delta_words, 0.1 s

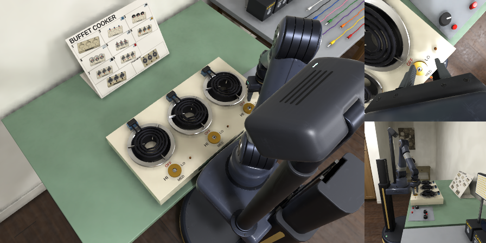R 309 995 686, 0 100 -1, 100 0 8, 51. Base. Camera 1118, 0 87 50, 100 0 0

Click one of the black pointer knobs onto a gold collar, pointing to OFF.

R right 34 down 2 away 38 cw 1 B500500500
